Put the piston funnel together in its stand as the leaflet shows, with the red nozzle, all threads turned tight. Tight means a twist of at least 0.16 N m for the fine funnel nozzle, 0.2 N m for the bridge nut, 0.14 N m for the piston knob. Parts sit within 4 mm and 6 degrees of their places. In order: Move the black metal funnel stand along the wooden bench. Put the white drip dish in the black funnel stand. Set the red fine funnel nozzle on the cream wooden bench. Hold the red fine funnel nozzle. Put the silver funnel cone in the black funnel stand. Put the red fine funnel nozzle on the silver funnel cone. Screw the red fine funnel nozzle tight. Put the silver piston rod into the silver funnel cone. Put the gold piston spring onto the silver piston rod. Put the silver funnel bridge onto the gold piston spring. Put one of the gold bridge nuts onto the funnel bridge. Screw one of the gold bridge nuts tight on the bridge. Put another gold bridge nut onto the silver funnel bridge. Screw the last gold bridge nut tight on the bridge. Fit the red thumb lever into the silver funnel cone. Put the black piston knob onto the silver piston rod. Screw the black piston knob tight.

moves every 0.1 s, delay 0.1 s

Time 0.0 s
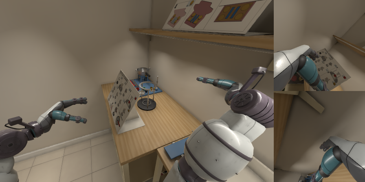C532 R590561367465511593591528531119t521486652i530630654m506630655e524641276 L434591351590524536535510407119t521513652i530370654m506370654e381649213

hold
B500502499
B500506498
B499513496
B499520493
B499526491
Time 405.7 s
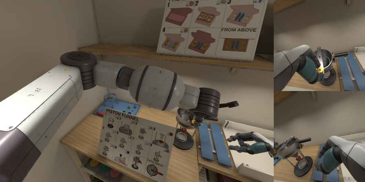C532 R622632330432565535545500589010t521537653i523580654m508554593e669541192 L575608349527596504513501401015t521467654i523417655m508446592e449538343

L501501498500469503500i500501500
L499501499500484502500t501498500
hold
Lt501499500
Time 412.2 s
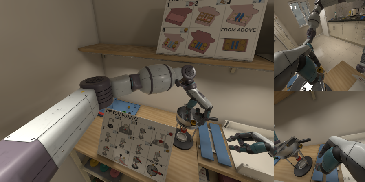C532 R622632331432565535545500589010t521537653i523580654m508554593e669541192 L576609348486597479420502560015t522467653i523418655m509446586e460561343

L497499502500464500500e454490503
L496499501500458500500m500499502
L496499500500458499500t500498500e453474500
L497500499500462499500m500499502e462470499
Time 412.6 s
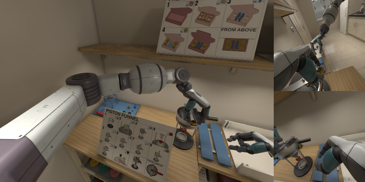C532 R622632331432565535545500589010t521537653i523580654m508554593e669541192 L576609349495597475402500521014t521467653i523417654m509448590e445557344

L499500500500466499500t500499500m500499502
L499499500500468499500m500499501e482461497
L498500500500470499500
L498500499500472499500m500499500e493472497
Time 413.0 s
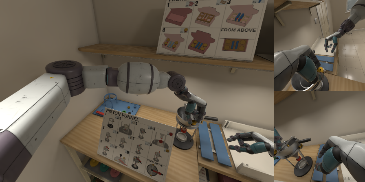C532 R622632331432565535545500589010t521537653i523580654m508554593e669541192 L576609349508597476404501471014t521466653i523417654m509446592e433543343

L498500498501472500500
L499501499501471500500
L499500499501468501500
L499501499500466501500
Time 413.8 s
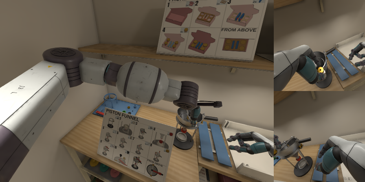C532 R622632331432565535545500589010t521537653i523580654m508554593e669541192 L575608349525597492465501406015t521467653i523417654m509446592e439535343

L502500497502450502500e562498497
L501502497501456503500
L501501498501466503500t502498499
L500500500501481503500
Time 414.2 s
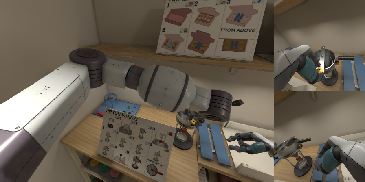C532 R621633331432565535545500589010t521537653i523580654m508554593e669541193 L575609349525596509531501405015t521467653i523417654m509446592e459536343

Lt502498499
L498500501500499501500t501498500
Lt500497500
hold
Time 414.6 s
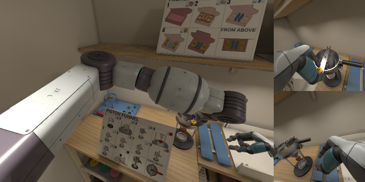C532 R622633331432565535545500589010t521537653i523580654m508554593e669541192 L575609349522597514547502412015t523467653i523417654m509446592e466537342

hold
L500500500t499500500i500501500
L499500499t499501500i500503500
hold
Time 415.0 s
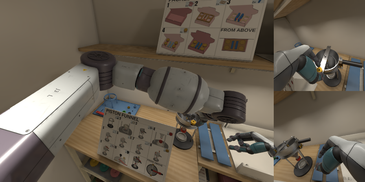C532 R622633331432565535545500589010t521537653i523580654m508554593e669541193 L575609349522597513547502412014t522466653i523417654m509446592e466537342

Li500503500
Li500503500
L500500500500501500500i500503500
L500500501500509500500i500504500e490494501
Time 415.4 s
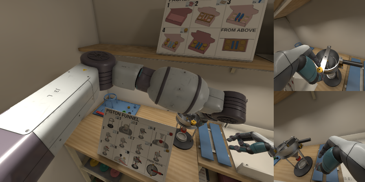C532 R622633331432565535545500589010t521537653i523580654m508554593e669541192 L575609349522597513547502412013t522467653i523421655m509446592e466537342

L500500501500518500500
L499499502500526500500t500497500i500501500
L499500502500531499500t500494499i500504499m500500498e461495503
L499500502500534499500t500491498i501507498m500501496
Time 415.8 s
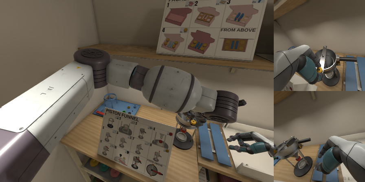C532 R622633331432565535545500589010t521537653i523580654m508554593e669541192 L575609349523597508526502404012t522467653i523423655m509446592e459535343

L499499502500534499500t500491498e457499502
L500500502499534498500t500490498i501508498m500500496
L501499503499534498500m500500496e462502500
L501499503499534498500m500500496
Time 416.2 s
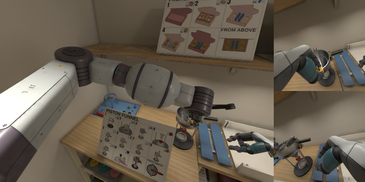C532 R622633331432565535545500589010t521537653i523580654m508554593e669541192 L575609349524597497480502402009t522464653i524424655m509446588e444534343

L501499502500534498500m500500496e473499497
L501499502499534499500m500500496
L501499502499534499500
L502500502499532498500i501509497m500500496e492495499
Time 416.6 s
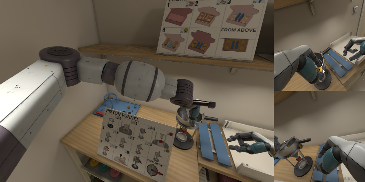C532 R622632331432565535545500589010t521537653i523580654m508554593e669541192 L575609349519597486437501422009t522464653i524424655m509446583e434534342

L502499502499529498500
L502498502499527498500
L502498502499527499500i501508498m500498499e499539504
L502499502500528499500e503556504
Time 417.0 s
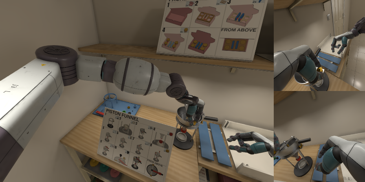C532 R622632331432565535545500589010t521537653i523580654m508554593e669541192 L575609349512597479411501455009t522464653i524425655m509446579e432534342

L502500501499530499500
L502500500499532499500
L503499500499534500500
L503500500499534500500
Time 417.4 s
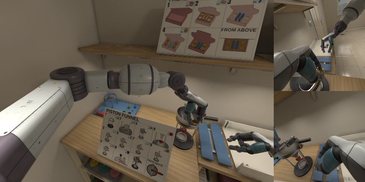C532 R622632331432565535545500589010t521537653i523580654m508554593e669541192 L576609349503597475400502495010t522464653i524424655m509444579e436554344

L503500499499534500500e540516500
L503500499500533500500
L503499499500530500500
L502499499500524500500
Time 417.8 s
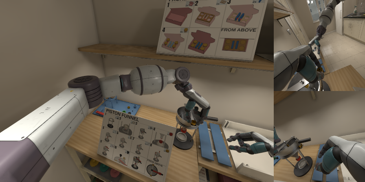C532 R622632331432565535545500589010t521537653i523580654m508554593e669541192 L576609348492597477409502541010t522464653i524424655m509444579e450561343

L501500500499514501500
L501500500500506501500
hold
hold
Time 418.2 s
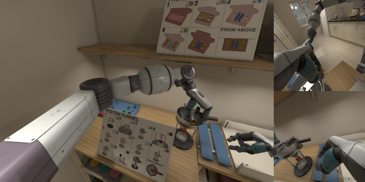C532 R622632331432565535545500589010t521537653i523580654m508554593e669541192 L576609348487597479420502560010t523464653i524424655m509444579e459563343

hold
Lt499494498i501506498
Lt500498500i500502500
Lt500501500i500499500
hold
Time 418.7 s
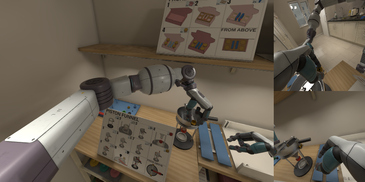C532 R622632331432565535545500589010t521537653i523580654m508554593e669541192 L576609348486597479420502560010t523464653i524424655m509444579e460563343

Lt500501500i500499500
Lt500501500
Lt500503500i500498500
hold
Lt500501500
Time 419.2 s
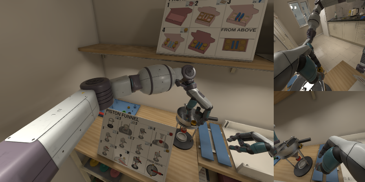C532 R622632331432565535545500589010t521537653i523580654m508554593e669541192 L576609348486597479420502560014t522467653i524421655m509444579e460563343

Lt499499500i499497500m500502504
Lt499498500m500500507
Lm500503508
L500500500500497500500m500500509e495496501
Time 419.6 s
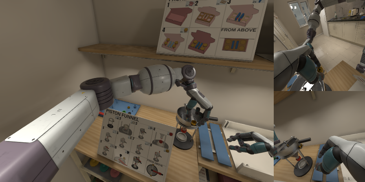C532 R622632331432565535545500589010t521537653i523580654m508554593e669541192 L576609348486597479420502560015t522467653i523418655m509445584e460563343

L500500501500485500500e480495502
L499500502500471500500
L497499503500461500500m500500502
L496499502500457500500e448481502
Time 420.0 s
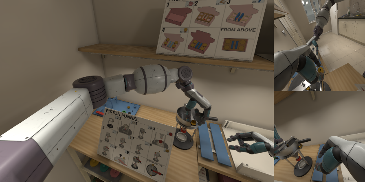C532 R622633331432565535545500589010t521537653i523580654m508554593e668541192 L576609349491597476407501537015t521467654i523418655m509445591e453561343

L497499501500459499500e455472500
L498499499500464498500
L499499499500467499500
L498500500500468499500
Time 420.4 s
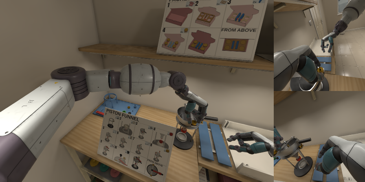C532 R622632331432565535545500589010t521537653i523580654m508554593e669541192 L576609349505597475401501484014t521466653i523418655m509446592e436552344

L498500500500469499500e488475498
L498500499501470500500e491501499
L498501498501468500500e494530500
L499501499501464500500t500499500e501552500
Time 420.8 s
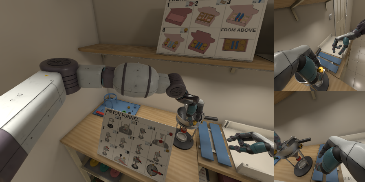C532 R622633331432565535545500589010t521537653i523580654m508554593e669541192 L575609349515597480418501443015t521467653i523418655m509446592e431543343

L499500499501460500500e512544501
L499500499501460501500
L500499499501465501500
L501499499501478501500
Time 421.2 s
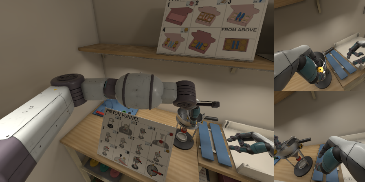C532 R622632330432565535545500589010t521537653i523580654m508554593e669541192 L575608349524596490458501409014t521466654i523418655m509446592e434559343

hold
L500500501501498501500
Lt501499500
Lt501498499
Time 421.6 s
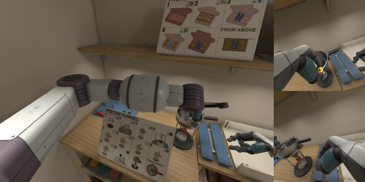C532 R622632331432565535545500589010t521537653i523580654m508554593e669541192 L575608349525597494471502404015t521467654i523418655m509446592e438559344

Li501503500m499500501
L501501500i501506500
L501501499t500499500i501506500
Li500506500
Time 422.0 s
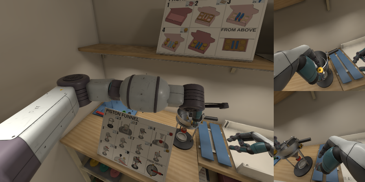C532 R622632331432565535545500589010t521537653i523580654m508554593e669541192 L575609349525597494471502404013t521467653i524422655m508446593e438559344

L500500500i500506500
Lt501497500i501504499
L500500500500501500500t501492498i501507497m501500497
L500500500500507500500t502487497i502511496m501501496
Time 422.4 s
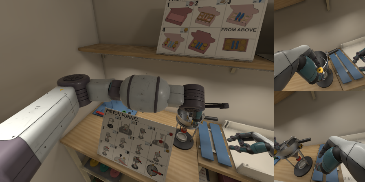C532 R622632331432565535545500589010t521537653i523580654m508554593e669541192 L575608349525597494471502404011t521467654i524425656m508446593e439559343

L500500500500514500500
L501499501500521500500t501488497i502512496m500500496e484496498
L501499501500525499500m500500496
L501499502500526499500m500500496
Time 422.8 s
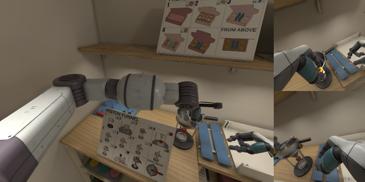C532 R622632331432565535545500589010t521537653i523580654m508554593e669541192 L576609349522597489450502413009t522465653i524426655m509446588e435559343

L501500501499526499500m500500496
L501499501499526499500e491496500
L501499501499526499500m500500496
L501498501500527499500
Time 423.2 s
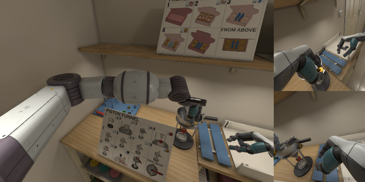C532 R622632331432565535545500589010t521537653i523580654m508554593e669541192 L576609349517597482423501437009t522465653i524426655m509446583e430558343

L502498501500527499500m500499497
L502499500499526499500
L502499500499526499500
L502499500499526499500t499488497m500499498
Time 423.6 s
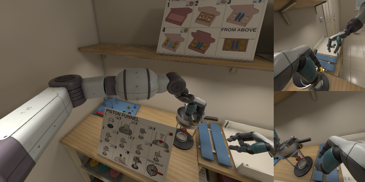C532 R622632331432565535545500589010t521537653i523580654m508554593e669541192 L576609349509597477405501469009t522465653i524426655m509445580e431560343

L502498500499526499500e520513500
L502499499499527500500
L502499500500527500500
L502500499500526500500
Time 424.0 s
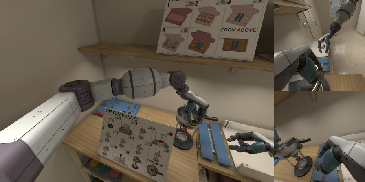C532 R622632331432565535545500589010t521537653i523580654m508554593e669541192 L576609349500597475400502506010t521465653i524426655m509444578e439565343

L502500499500526500500
L502499499500523500500e530501500
L502499499499519501500
L501499500500512501500
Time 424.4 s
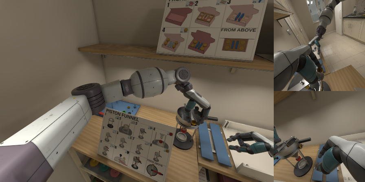C532 R622632331432565535545500589010t521537653i523580654m508554593e669541192 L576609348493597476408503539010t521465653i524426655m509444578e450569342

hold
Lt499490498i501510498
L499499500t500489497i502511497
Lt499493498i501507498
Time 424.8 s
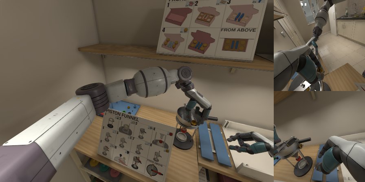C532 R622632331432565535545500589010t521537653i523580654m508554593e669541192 L576609348490597477411502546010t521465653i524425655m509444578e454569342

Lt500498500i501503499
Lt501500500i500500499
Lt500501500i500499500
hold
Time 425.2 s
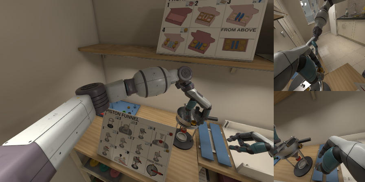C532 R622632331432565535545500589010t521537653i523580654m508554593e669541192 L576609348490597477411502546012t521467653i524424655m509444578e454569342

Lt500501500i500499500
Lt500501500i499498500
hold
Li500499500
Li499497500m500501506
Lt500499500m500501505
Lt500498500i499497500m500501509
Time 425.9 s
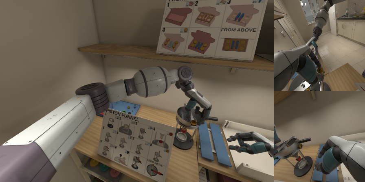C532 R622632331432565535545500589010t521537653i523580654m508554593e669541192 L576609348490597477411502546015t521468653i523421655m509445579e454569342

L500500500500498500500m500500505
L500500501500490500500i500499500
L499500502500480500500m500500503
L498500501500472500500t500498500e465493502
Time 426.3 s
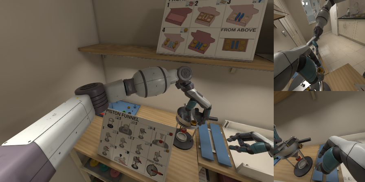C532 R622633331432565535545500589010t521537653i523580654m508554593e669541192 L576609348491597476409502541015t521467653i523418655m509446587e452569342

L497500500500468500500m499500503
L497499500500469499500t501498500m499500503
L499499500500473499500t501498500
L500500499500484499500t501499500
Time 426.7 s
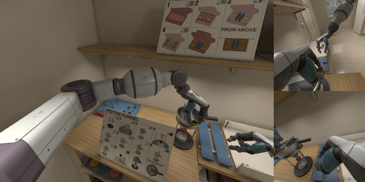C532 R622632331432565535545500589010t521537653i523580654m508554593e669541192 L576609349501597475400501501014t521466653i523418655m508446590e439565343

hold
hold
hold
Lt500499500i500503500m500500501
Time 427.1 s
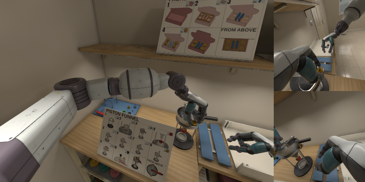C532 R622632331432565535545500589010t521537653i523580654m508554593e669541192 L576609348505597475401502487014t522466654i523418655m508446592e435563343

L499501500i501506500
Li501506500
Li501506500
Lt500498499i500502499
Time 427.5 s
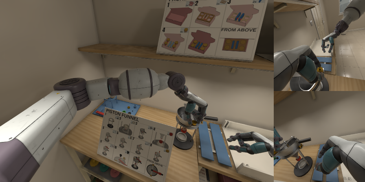C532 R622632331432565535545500589010t521537653i523580654m508554593e669541192 L576609349505597475401502487011t522465654i524422655m508446593e435563343

Lt500490498i501509497m500500499
Lt501481495i502517494m500500496
Lt502475493i504523492
L501499500500504500500t502477493m500500496e503498500
L501499500500508500500t502477493m500500496
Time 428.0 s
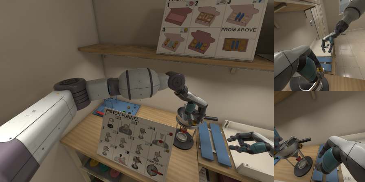C532 R622632331432565535545500589010t521537653i523580654m508554593e669541192 L576609349505597475401502487007t522463653i524425655m508446589e435563343

L501499500500512500500m500500496
L501500499500515500500m500500496
L501499500500516500500m501500496
L502500500500516500500
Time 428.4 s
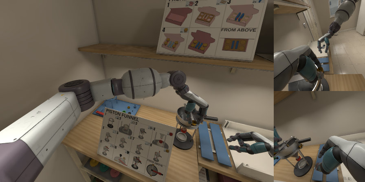C532 R622632331432565535545500589010t521537653i523580654m508554593e669541192 L576609348501597475400502505007t521463653i525425655m508446584e439565343

L501500500500515500500t503477493m500500496
L501500499500515500500e518502500
L501499499500514500500
L501499499500512500500m500498498
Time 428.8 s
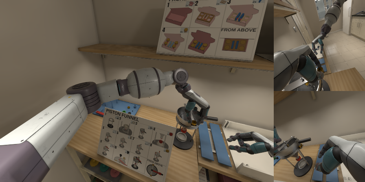C532 R622632331432565535545500589010t521537653i523580654m508554593e669541192 L576609348495597476404502526007t521463653i525425655m509446580e445568343

hold
hold
hold
hold
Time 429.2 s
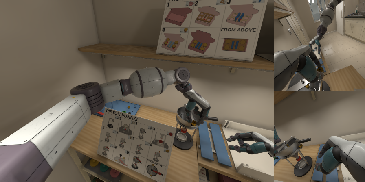C532 R622632331432565535545500589010t521537653i523580654m508554593e669541192 L576609348493597476406502534008t521463653i525425655m509444578e449568343

hold
hold
L500499500500501500500t504477492
hold
hold
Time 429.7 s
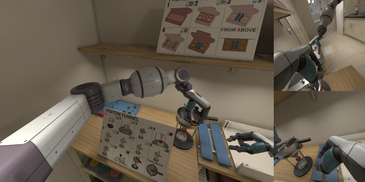C532 R622632331432565535545500589010t521537653i523580654m508554593e669541192 L576609348493597476406502535008t521462653i525425655m509444578e449568343

L500499499
hold
Lt502488497i501512496
Lt501500500i500501500
Lt500501500i500499500
hold
Lt500500499i500499500
hold
Lt501502500i500497500
Lt501503500
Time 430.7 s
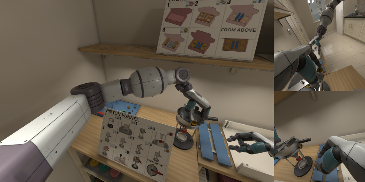C532 R622632331432565535545500589010t521537653i523580654m508554593e669541192 L576609348493597476406502535012t521465653i524422655m509444578e449568343

hold
Lt500501500i500498499m500501504
Lt499498500i499498499m500502509
Li499499500m500502509
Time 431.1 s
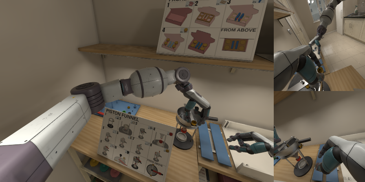C532 R622632331432565535545500589010t521537653i523580654m508554593e669541192 L576609348493597476406502535016t522468653i524419655m509445580e449568343

Lm500501509
Lm500500506
L499500500500495500500m500500503
L499500501500488500500m500499502
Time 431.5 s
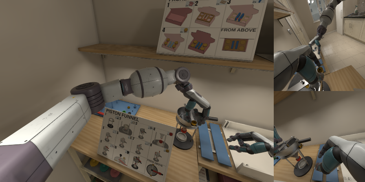C532 R622632331432565535545500589010t521537653i523580654m508554593e669541192 L576609348493597476406502534013t521466653i524418655m509446591e449568343

L498500501500481500500e477493501
L498499501500475500500i499500500
L498499500500474500500
L498500500500476500500
